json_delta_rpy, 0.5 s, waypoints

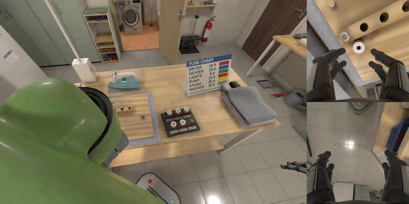R 468 -412 205, 0 1 -100, 58 81 1, 126, tips 18 -74 147, 18 74 147, -18 74 147, -18 -74 147. L 116 673 78, 0 0 -100, 34 -94 0, 61, tips 19 38 146, 18 -38 147, -18 -38 147, -18 38 147. Base. Head 37 53. Camera 91 47 776, 48 36 -80, 60 -80 0

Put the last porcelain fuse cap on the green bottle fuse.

{"right": {"position": {"x": -0.2, "y": -0.8, "z": -0.3}, "rotation": {"roll": 0.1, "pitch": 0.0, "yaw": 0.0}}, "left": {"position": {"x": -0.5, "y": -3.0, "z": -26.9}, "grip": 0.30, "thumb": {"thumb_x": 0.0, "thumb_y": -12.1, "thumb_z": 0.6}, "index": {"index_x": 0.0, "index_y": 12.0, "index_z": 0.0}, "middle": {"middle_x": 0.0, "middle_y": 12.1, "middle_z": 0.0}, "ring": {"ring_x": 0.0, "ring_y": -12.0, "ring_z": 0.0}}, "base": {"forward": 0.0, "left": 0.2, "turn_left": 0.0}, "head": {"pan": -0.1, "tilt": 0.0}}
